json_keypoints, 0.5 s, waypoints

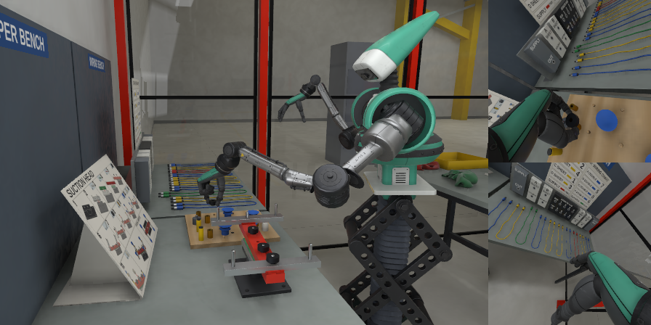R 377 -481 304, 0 0 -100, 100 0 0, 96, tips 15 -12 123, 21 106 124, 4 106 125, -13 107 122, -28 104 102. L 605 179 74, 1 0 -100, -91 40 -1, 13, tips 15 -27 124, 15 -67 125, 7 -44 67, -9 -41 60, -21 -40 54. Base. Camera 279 1348 463, 18 -96 -20, -98 -18 1
{"right": {"points": [376.7, -480.5, 423.6, 318.9, -481.2, 303.5, 434.9, -480.7, 303.7], "thumb": [15.0, -12.1, 123.1], "index": [21.1, 105.7, 124.2], "middle": [4.0, 106.3, 125.3], "ring": [-12.5, 106.7, 121.6], "little": [-28.1, 104.4, 102.2]}, "left": {"points": [604.2, 179.2, 194.1, 589.8, 186.0, 74.0, 620.3, 172.5, 74.2], "thumb": [14.9, -27.1, 124.0], "index": [15.0, -67.2, 124.9], "middle": [6.5, -43.6, 67.4], "ring": [-9.5, -41.1, 60.1], "little": [-21.1, -40.0, 54.2]}, "base": [0.0, 0.0, 0.000]}

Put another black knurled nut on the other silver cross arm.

{"right": {"points": [376.3, -479.9, 423.7, 318.2, -479.9, 303.7, 434.2, -479.8, 303.6], "thumb": [14.9, -12.0, 123.1]}, "left": {"points": [548.2, 248.6, 275.0, 538.6, 251.7, 155.0, 557.7, 245.8, 155.0], "thumb": [16.1, -36.0, 122.2], "index": [16.3, -57.5, 123.2], "middle": [6.5, -44.1, 63.7], "ring": [-10.1, -42.2, 57.5], "little": [-21.3, -41.3, 51.9]}, "base": [-0.3, 0.1, 0.000]}
